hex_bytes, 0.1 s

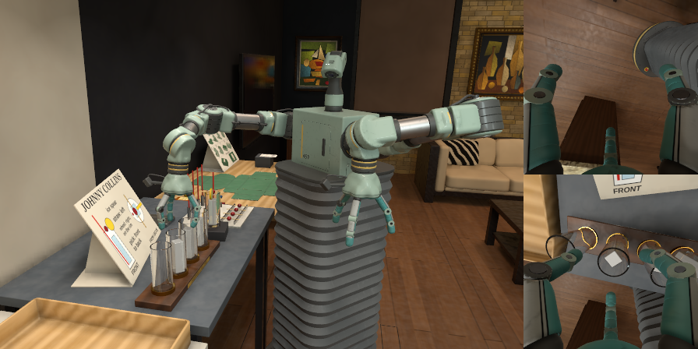R -257 473 1180, -7 99 -12, 53 14 83, 92, tips 0 -54 147, 47 27 147, -47 27 147. L 247 398 962, 0 100 0, -54 0 84, 142, tips 0 82 147, 71 -41 147, -71 -41 147. Base. Camera 670, 0 26 97, 100 -1 0

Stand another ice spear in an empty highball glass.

8038088178008008006378008338017CF7E67FF82F7DC800800800800800800800000800800800800800800800800800800800800
